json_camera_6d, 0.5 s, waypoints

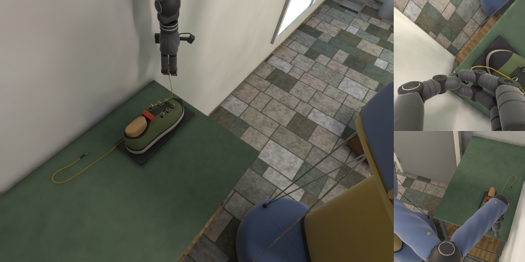R -100 -239 946, -5 54 84, -5 84 -55, 0, tips 0 -9 158, 15 7 160, -15 6 159. Base. Camera 792, 5 -54 -84
{"arm": {"position": [-0.100, -0.239, 0.946], "rotation": [0.998, 0.067, 0.015, -0.048, 0.836, -0.546], "gripper": 0.000, "thumb": [0.000, -0.009, 0.158], "index": [0.015, 0.007, 0.160], "middle": [-0.015, 0.006, 0.159]}, "base": [0.000, 0.000, 0.000]}

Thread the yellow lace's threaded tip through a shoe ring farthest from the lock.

{"arm": {"position": [-0.128, -0.218, 0.952], "rotation": [0.992, 0.122, -0.015, -0.110, 0.830, -0.546], "gripper": 0.000, "thumb": [0.000, -0.008, 0.157], "index": [0.015, 0.005, 0.159], "middle": [-0.015, 0.005, 0.159]}, "base": [0.000, 0.000, 0.000]}
